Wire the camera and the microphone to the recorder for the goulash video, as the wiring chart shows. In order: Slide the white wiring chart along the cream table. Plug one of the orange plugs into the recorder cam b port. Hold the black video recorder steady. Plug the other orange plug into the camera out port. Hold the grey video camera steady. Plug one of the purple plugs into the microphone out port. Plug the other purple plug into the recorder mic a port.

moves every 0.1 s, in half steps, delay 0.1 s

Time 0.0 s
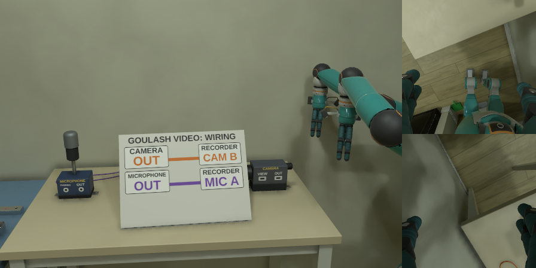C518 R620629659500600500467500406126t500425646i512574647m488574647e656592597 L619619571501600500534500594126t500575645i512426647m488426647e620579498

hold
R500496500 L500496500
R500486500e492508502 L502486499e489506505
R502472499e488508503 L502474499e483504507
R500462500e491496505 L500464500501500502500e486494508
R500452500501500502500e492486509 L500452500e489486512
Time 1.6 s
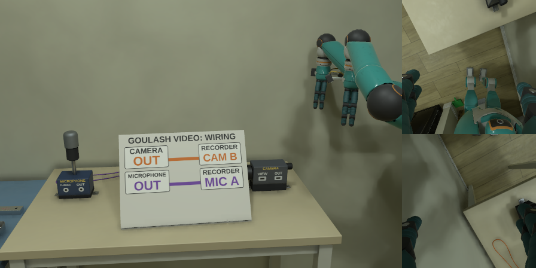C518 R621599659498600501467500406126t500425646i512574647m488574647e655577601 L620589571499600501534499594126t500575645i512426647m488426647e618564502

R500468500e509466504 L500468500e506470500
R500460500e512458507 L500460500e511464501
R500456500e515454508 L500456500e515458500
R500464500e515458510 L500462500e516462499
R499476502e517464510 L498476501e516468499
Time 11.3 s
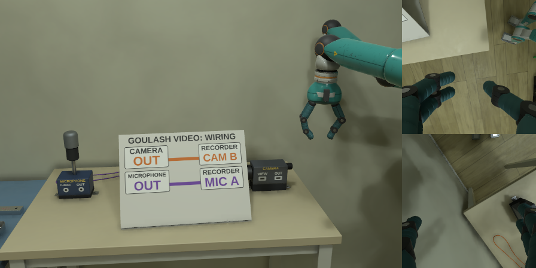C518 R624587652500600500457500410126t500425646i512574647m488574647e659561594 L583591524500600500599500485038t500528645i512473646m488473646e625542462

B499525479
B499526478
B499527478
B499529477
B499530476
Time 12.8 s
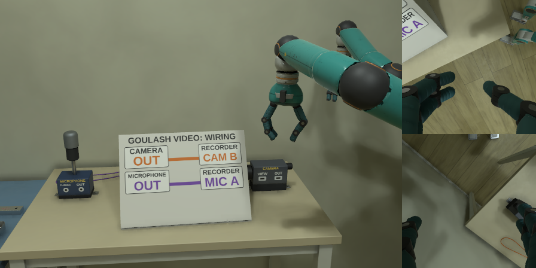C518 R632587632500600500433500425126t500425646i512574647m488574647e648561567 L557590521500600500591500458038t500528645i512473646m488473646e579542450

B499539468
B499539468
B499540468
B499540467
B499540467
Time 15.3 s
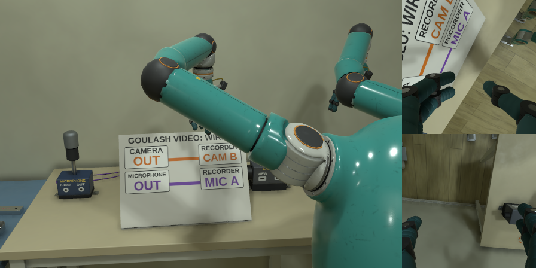C518 R628587588500600500402500478126t500425646i512574647m488574647e603561525 L501591540500600500549500413038t500528645i512473646m488473646e478542469

B499534472
B499533473
B499533474
B498532474
B498530475
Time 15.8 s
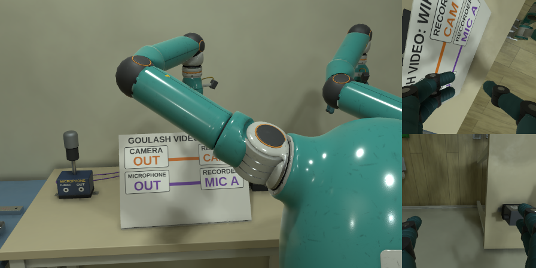C518 R624587581500600500401500488126t500425646i512574647m488574647e593561521 L494591547500600500540500408038t500528645i512473646m488473646e463542479

B499529476
B499528477
B499527477
B499526479
B499525480
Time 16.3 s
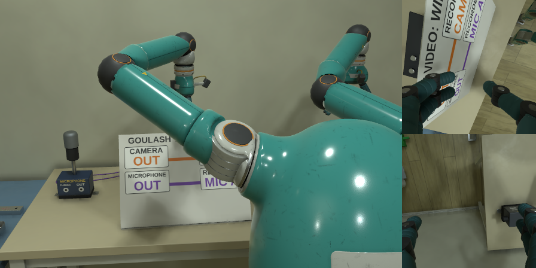C518 R621587575500600500400500498126t500425646i512574647m488574647e584561518 L488591553500600500531500405038t500528645i512473646m488473646e451542488

B499524481
B499523481
B499521483
B499519484
B500518485
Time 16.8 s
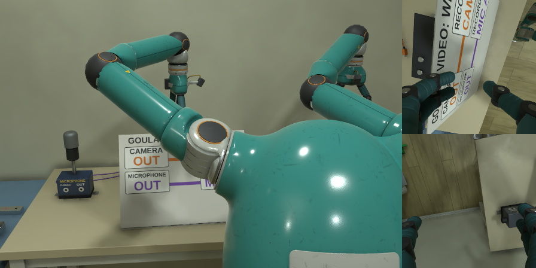C518 R618587570500600500400500505126t500425646i512574647m488574647e577561516 L483591559500600500524500403038t500528645i512473646m488473646e442542496

B500517486
B499516488
B499514489
B499512490
B499511491
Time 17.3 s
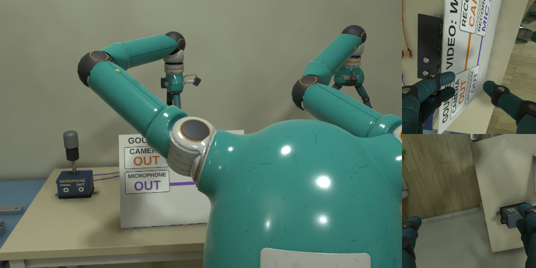C518 R615587568500600500400500510126t500425646i512574647m488574647e572561516 L480591563500600500519500402038t500528645i512473646m488473646e436542502

B500509492
B500508493
B500506495
B500505496
B500503497
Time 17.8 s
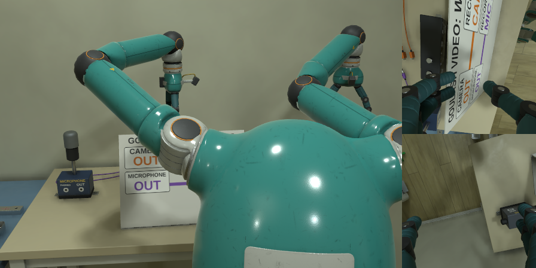C518 R614587566500600500401500513126t500425646i512574647m488574647e569561516 L479591565500600500517500401038t500528645i512473646m488473646e433542506

B500502499
hold
hold
hold
L505508508
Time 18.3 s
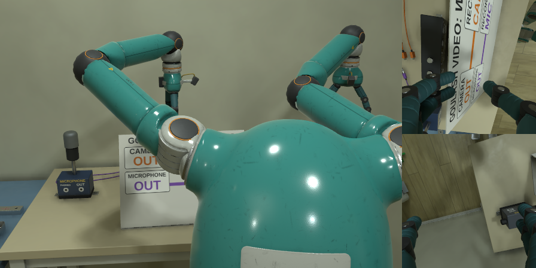C518 R614587566500600500401500513126t500425646i512574647m488574647e569561516 L479591566500600500516500401038t500528645i512473646m488473646e432542507

L511516515500502500500
L518526525500504500500
L523534532500506500500
L523542532500506500500
L518548527500504500500
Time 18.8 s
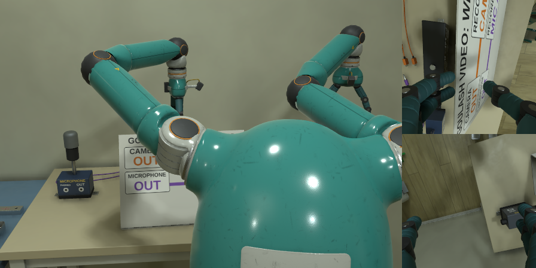C518 R614587566500600500401500513126t500425646i512574647m488574647e569561516 L483597571500600500513500401038t500528645i512473646m488473646e436543511

L511548513
L504542502
L500534498
L500524498
L500514498500502500500
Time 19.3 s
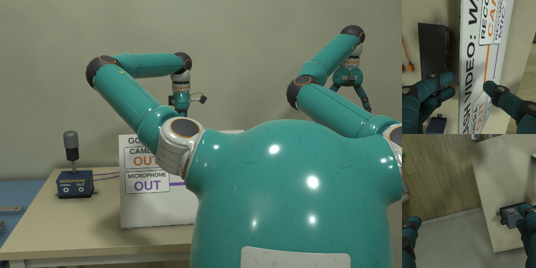C518 R614587566500600500401500513126t500425646i512574647m488574647e569561516 L485608574500600500512500401038t500528645i512473646m488473646e438547515

L500504500
L500500500500500500500
hold
Lt500496500i500504500m500504500
Lt500495500
Lt500495500i500504500m500504500
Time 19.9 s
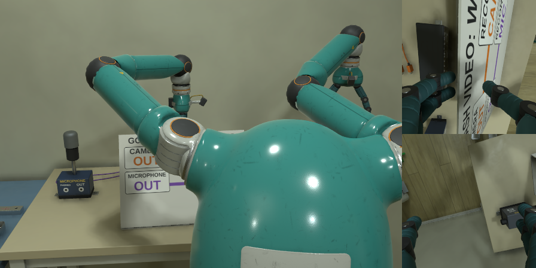C518 R614587566500600500401500513126t500425646i512574647m488574647e569561516 L485609574500600500511500401034t500526645i512475646m488475646e437547515

Lt500495500i500504500m500504500
Lt500495500i500504500m500504500
Lt500495500i500504500m500504500
Lt500495500i500504500m500504500
Lt500495500i500504500m500504500
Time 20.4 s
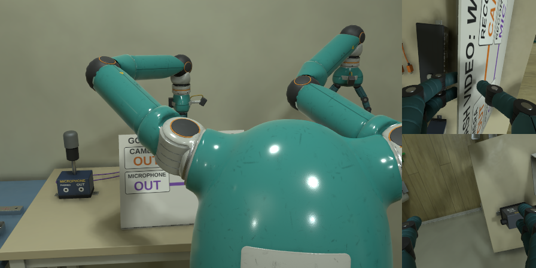C518 R614587566500600500401500513126t500425646i512574647m488574647e569561516 L485609574500600500511500401021t500518645i512481646m488481646e437547515

Lt500495500i500504500m500504500
Lt500495500i500504500m500504500
Lt500495500i500504500m500504500
Lt500495500i500504500m500504500
Lt500495500i500504500m500504500
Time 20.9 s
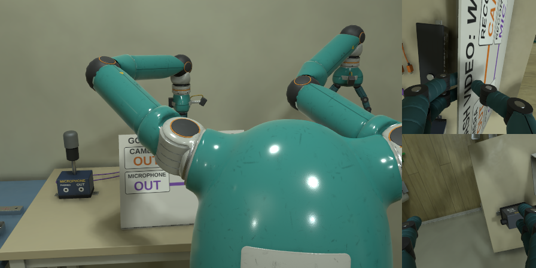C518 R614587566500600500401500513126t500425646i512574647m488574647e569561516 L485609574500600500511500401007t500511645i512486646m488486646e437547515

Lt500495500i500505500m500505500
Lt500498499i500502499m500502499
Lt500492496i500506497m500506497
Lt500486492i500511495m500511495
Lt500485492i500512495m500512495
Lt500485492i500512495m500512495
Li500512495m500512495
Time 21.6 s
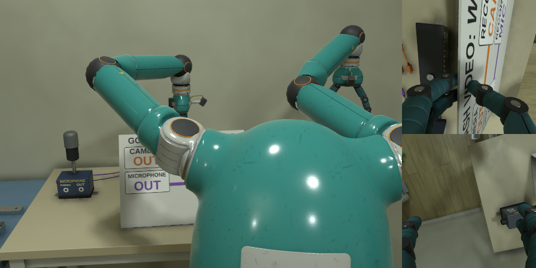C518 R614587566500600500401500513126t500425646i512574647m488574647e569561516 L485609574500600500511500401000t500506644i512489646m488489646e437548515

hold
Lt500486493
hold
L500498498
L501490488
L502482476
L503480466e486484481
L505480461
L505480458
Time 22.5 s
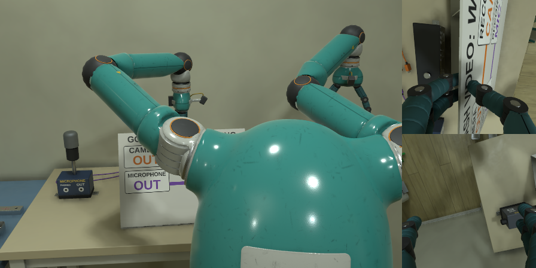C518 R614587566500600500401500513126t500425646i512574647m488574647e569561516 L485607569500600500511500401000t500506644i512490646m488490646e435546513

L505484458
L505486458
L505486458
L507488455
L507488455500500500500
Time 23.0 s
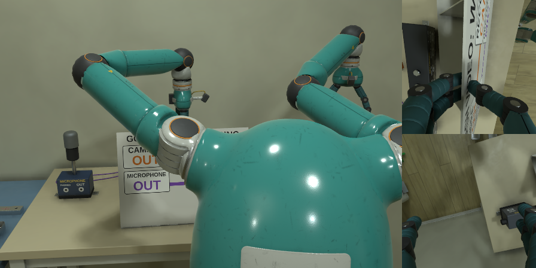C518 R614587566500600500401500513126t500425646i512574647m488574647e569561515 L486602557500600500511500401000t500506645i512491646m488491646e431544507

L507490455
L507490455
L505486458
L505484461
L505488463
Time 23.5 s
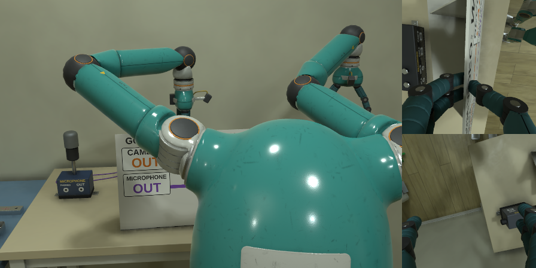C518 R614587566500600500401500513126t500425646i512574647m488574647e569561515 L488599545500600501511501401000t500506645i512491645m488491645e427544501

L505494467
L502496474
L502498480
hold
hold
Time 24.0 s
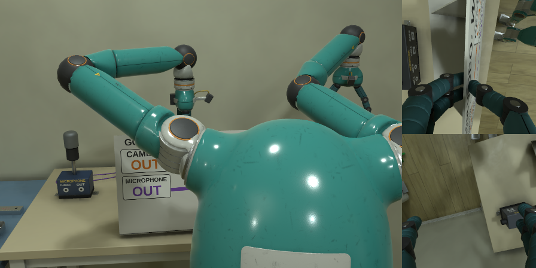C518 R614587566500600500401500513126t500425646i512574647m488574647e569560515 L489598537500600500511500401000t500506645i512491645m488491645e425544498

L500498500
hold
hold
L498500504
L499500508
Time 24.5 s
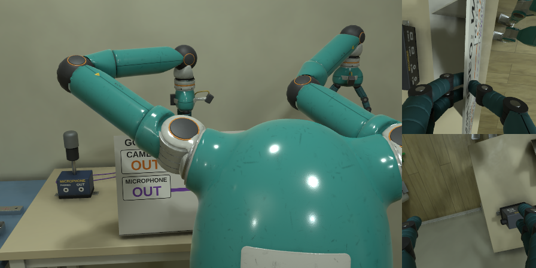C518 R614587566500600500401500513126t500425646i512574647m488574647e569561515 L489598537500600500511500401000t500506645i512491645m488491645e425544498

L499502512
L499502512
L499502512
L499504512
L499506512
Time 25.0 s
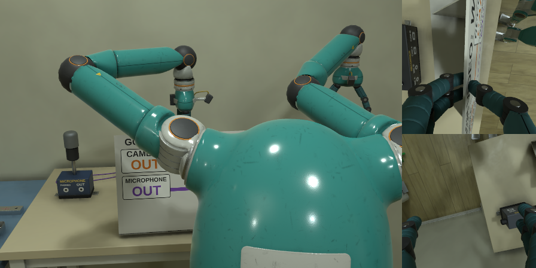C518 R614587566500600500401500513126t500425646i512574647m488574647e569561515 L489599540500600500511500401000t500506645i512491645m488491645e426544499

L499506510e506492502
L498506506e504494500
L500504504
L499504508
L497504516
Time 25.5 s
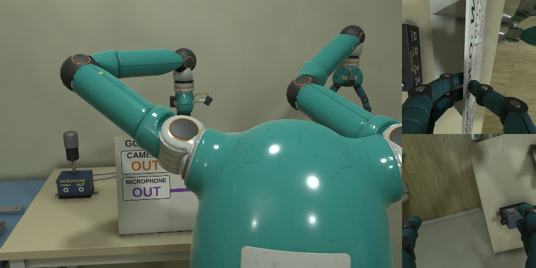C518 R614587566500600500401500513126t500425646i512574647m488574647e569561516 L488601542500600500511500401000t500506645i512491645m488491645e427544500

L498506524
L496506530
L497510536
L495512542
L495514542
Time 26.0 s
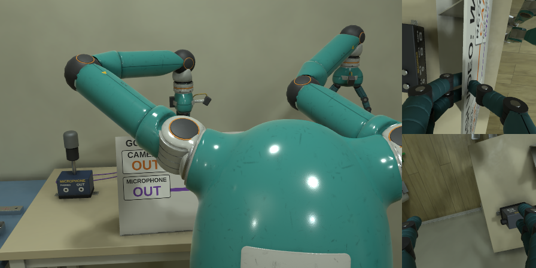C518 R614587566500600500401500513126t500425646i512574647m488574647e569561516 L488603549500600500511500401000t500506645i512491645m488491645e428544503

L495514542
L495516539
L495516537
L494514531
L496512524
